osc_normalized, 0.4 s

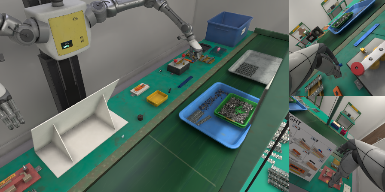R 493 -500 1050, 0 0 -100, 100 0 0, 104, tips 9 -10 133, 25 112 135, 7 113 135, -11 113 131. L 594 671 820, 3 -1 -100, -98 18 -3, 0, tips 18 -41 123, 19 -60 125, 7 -47 72, -11 -45 64. Base. Camera 1193 -588 1552, -51 59 -62, 76 65 0

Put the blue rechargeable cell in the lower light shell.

[0.000, 0.000, 0.000, 0.000, 0.000, 0.000, -1.00, 0.000, 0.000, 0.000, 0.000, 0.000, 0.000, 0.000, 0.000, 0.000, 0.000, 0.000, 0.000, -0.022, -0.097, 0.378, -0.004, -0.010, -0.153, 0.99, 0.000, 0.000, 0.000, 0.000, 0.000, 0.000, 0.000, 0.000, 0.000, 0.000, 0.000, 0.000, 0.000, 0.000, 0.000]
